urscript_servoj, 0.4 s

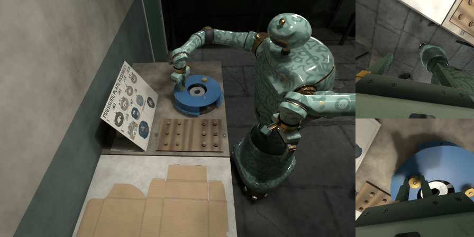R joints 106 34 -88 87 -126 116 61, 569 -182 86, 0 0 -100, -73 -68 0, 27. L joints 43 136 -14 134 164 -96 50, 285 379 220, 0 0 -100, 0 -100 0, 110. Torso joints 237. Base. Camera 661 785 925, -3 -66 -75, -99 14 -8
servoj([1.8466, 0.5972, -1.5276, 1.5185, -2.2076, 2.0262, 1.0708]) # right
rq_move(192) # right
servoj([0.7534, 2.3817, -0.2379, 2.3322, 2.8641, -1.6756, 0.8730]) # left
rq_move(0) # left
set_torso([0.237])
set_base([0.000, 0.000, 0.0000])

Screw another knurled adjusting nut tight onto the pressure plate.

servoj([1.7646, 0.5929, -1.4041, 1.5235, -2.3435, 2.1411, 1.9657]) # right
rq_move(255) # right
servoj([0.7551, 2.3825, -0.2381, 2.3339, 2.8647, -1.6755, 0.8735]) # left
set_base([0.000, 0.000, -0.0002])
